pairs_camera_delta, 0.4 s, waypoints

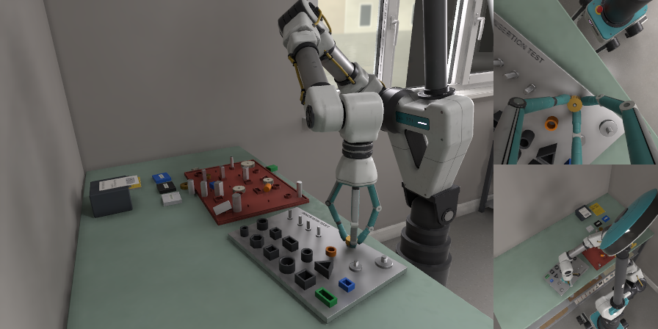R 240 171 751, 6 94 34, 69 20 -69, 18, tips 0 -17 198, 10 10 199, -12 9 199. Base. Camera 1301, -5 -94 -34

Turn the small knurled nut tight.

position x=+0 y=+0 z=+0 rotation rx=+0.0 ry=-0.2 rz=+0.0 grip=+6 thumb thumb_x=+0 thumb_y=-4 thumb_z=+1 index index_x=+3 index_y=+2 index_z=+0 middle middle_x=-2 middle_y=+0 middle_z=+0 | base forward=+0 left=+0 turn_left=+0.0
